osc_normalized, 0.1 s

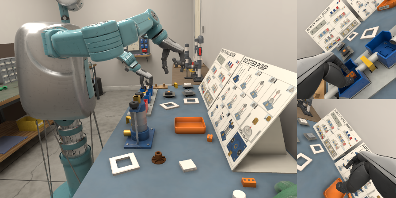R 516 -263 233, 0 0 -100, 100 0 0, 33, tips 15 13 124, 15 80 125, 6 44 74. L 474 154 47, -1 -2 -100, -95 32 0, 6, tips 15 -31 125, 16 -60 126, 7 -44 69. Base. Camera 241 -1037 382, 19 93 -31, 97 -22 -7

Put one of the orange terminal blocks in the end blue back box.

[0.000, 0.000, 0.000, 0.000, 0.000, 0.000, 0.31, 0.000, 0.000, 0.000, 0.000, 0.000, 0.000, 0.000, 0.000, 0.000, -0.006, 0.000, -0.003, 0.000, 0.000, 0.000, 1.00, 0.000, 0.000, 0.000, 0.000, 0.000, 0.000, 0.000, 0.000, 0.000, 0.000, 0.000, 0.000]
